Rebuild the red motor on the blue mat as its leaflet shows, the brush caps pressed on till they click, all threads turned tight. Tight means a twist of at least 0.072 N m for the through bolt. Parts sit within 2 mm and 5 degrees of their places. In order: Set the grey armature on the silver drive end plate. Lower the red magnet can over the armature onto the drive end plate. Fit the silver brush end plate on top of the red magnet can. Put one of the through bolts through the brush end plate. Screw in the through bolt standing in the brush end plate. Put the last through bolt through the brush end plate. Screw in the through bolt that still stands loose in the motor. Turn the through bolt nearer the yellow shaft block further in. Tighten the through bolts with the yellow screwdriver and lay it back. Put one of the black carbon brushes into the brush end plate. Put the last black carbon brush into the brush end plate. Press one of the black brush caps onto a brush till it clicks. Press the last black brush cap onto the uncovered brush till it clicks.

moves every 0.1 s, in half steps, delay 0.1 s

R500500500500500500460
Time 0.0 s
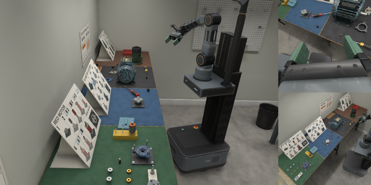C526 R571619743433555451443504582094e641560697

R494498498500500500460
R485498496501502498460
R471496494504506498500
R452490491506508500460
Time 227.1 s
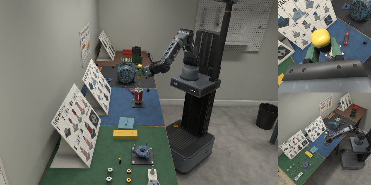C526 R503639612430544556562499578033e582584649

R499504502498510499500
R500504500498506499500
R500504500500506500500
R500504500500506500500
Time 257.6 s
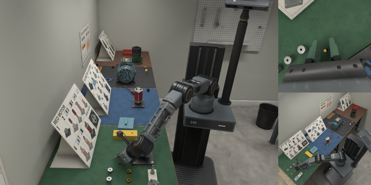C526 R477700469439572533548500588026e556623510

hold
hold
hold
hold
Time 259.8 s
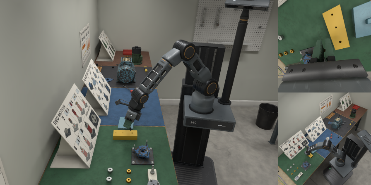C526 R488680521464592487519521596009e563575551

R514478598493506520500
R511480598498512527500
R511480596499516528500
R510480593501518527500
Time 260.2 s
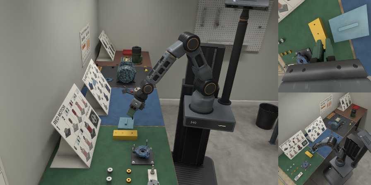C526 R490676540448584487521527594009e572568561

R511480596505514522500
R511480598510506519500
R512480597513498516500
R513480595515492510500
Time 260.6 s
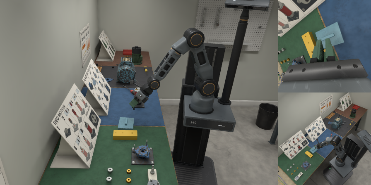C526 R493671561434575495523527594009e578565568

R513480595515492507500
R514480598515492507500
R515480597513492506500
R513480595513492506500
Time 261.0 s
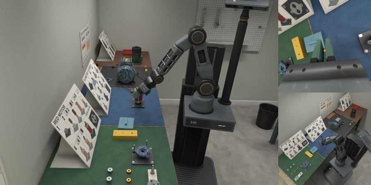C526 R497666586429570498514517598009e584564574

R513480595515492504500
R513480595514490502500
R515480597515490497500
R516486592515490495500
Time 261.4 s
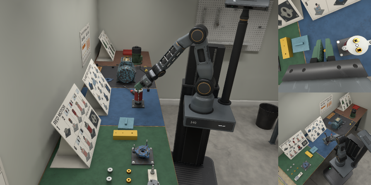C526 R500662605428569500508508599009e586563579

R513504577512490495500
R510522559508492494500
R504526532
R501524511
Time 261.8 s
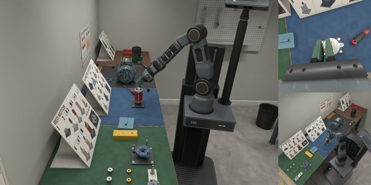C526 R503664620431572501501500600009e583565585

hold
R500504500
hold
hold
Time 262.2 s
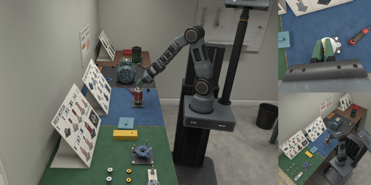C526 R503666621431572501501500600009e582566586

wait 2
R503502500
R506502502
R506504502
R504508501
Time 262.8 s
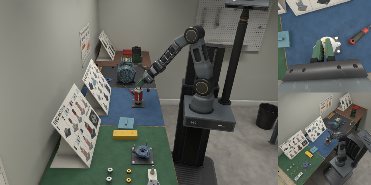C526 R504667621431572501501500600009e582566587

R502510501
R499508502
R498510499
R498512499
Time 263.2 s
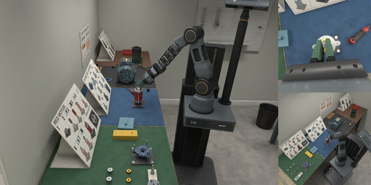C526 R504669622431572501501500600009e581567588

R498510499
R498510499
R498508499
hold
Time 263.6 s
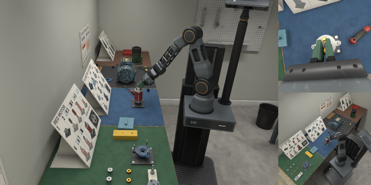C526 R504671622431572501501500600009e580567589

hold
R498500499500500500510
R498500499500500500508
hold
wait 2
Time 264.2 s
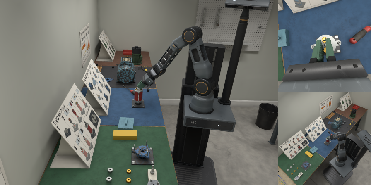C526 R504671621431572501501500600017e580567589

hold
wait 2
R507490501
R514478502500500500521
R523466509500504503500
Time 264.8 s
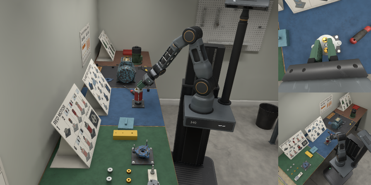C526 R505669621431572501501500600017e582566587

R529462519499512504500
R522472524495522506500
R512486526494530508500
R507496529494534508500
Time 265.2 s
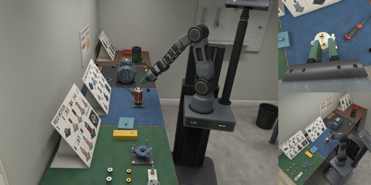C526 R510663627428569510517503599034e588564584

R507498532494536508500
R510498532492536506500
R510500532492536506500
R508500533493536505500
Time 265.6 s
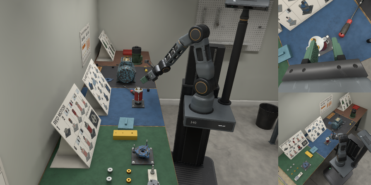C526 R512662634430566526543511590038e588564584

R507500532492536504500
R508500531489534504500
R511500530489534504500
R510500532489536504500
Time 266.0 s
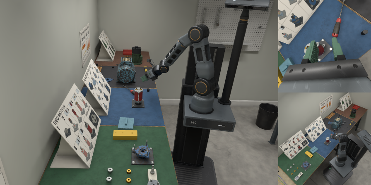C526 R514662640435567537562518576038e587564585

R508502531488534505500
R508506531486532504500
R511508530483534504500
R511508530482532503500
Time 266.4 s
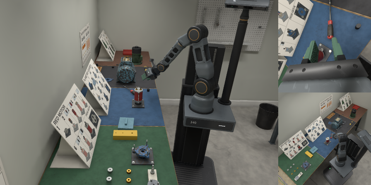C526 R516664646444569546579527556038e586565586

R511512530482528500500
R511518530477520491500
R512524529473510482500
R514526527477508481500
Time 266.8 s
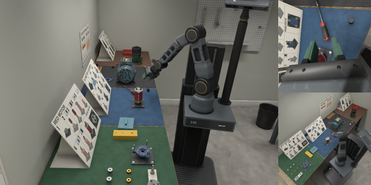C526 R518668654457581541589530534038e583567591

R512526526481508482500
R510526522490510484500
R510524519497512485500
R509522518503514484500
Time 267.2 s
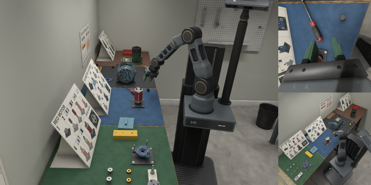C526 R521673658469588536594522525038e579570596

R509524518506514484500
R506524518509512484500
R507524516513512485500
R507524516516512487500
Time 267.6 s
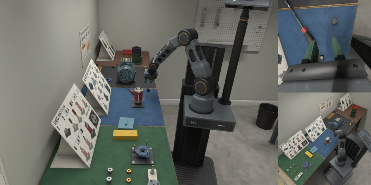C526 R522678662485589543598509517038e573574599

R507524516516510490500
R504522517519510493500
R504522517522508495500
R504520517521506500500
